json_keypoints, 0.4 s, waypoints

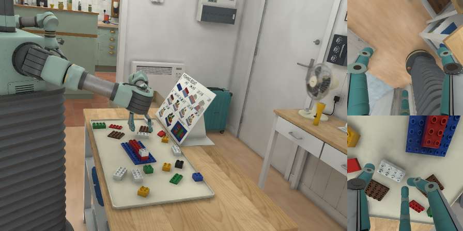R 479 -264 52, 0 0 -100, -70 72 0, 55, tips 0 -79 147, 12 7 146, -12 7 147. L 417 408 229, 0 0 -100, 71 -71 0, 142, tips 0 82 147, 71 -41 147, -71 -41 147. Base. Camera -472 -1247 648, 73 58 -35, 65 -75 12
{"right": {"points": [478.8, -263.7, 172.2, 504.9, -290.4, 52.1, 452.4, -236.7, 52.3], "thumb": [0.0, -79.3, 147.4], "index": [11.8, 6.6, 146.4], "middle": [-12.1, 6.5, 147.0]}, "left": {"points": [417.1, 408.6, 349.5, 474.0, 350.6, 229.6, 359.7, 465.5, 229.3], "thumb": [0.0, 82.0, 146.6], "index": [71.1, -41.0, 146.5], "middle": [-71.1, -41.0, 146.5]}, "base": [0.0, 0.0, 0.000]}

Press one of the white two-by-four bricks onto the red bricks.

{"right": {"points": [479.9, -265.6, 145.4, 507.1, -293.4, 25.3, 452.4, -237.4, 25.4], "thumb": [0.0, -84.3, 145.5], "index": [11.5, 6.5, 146.5], "middle": [-12.1, 6.4, 147.0]}, "left": {"points": [417.0, 408.5, 349.5, 473.8, 350.6, 229.6, 359.5, 465.5, 229.5]}}
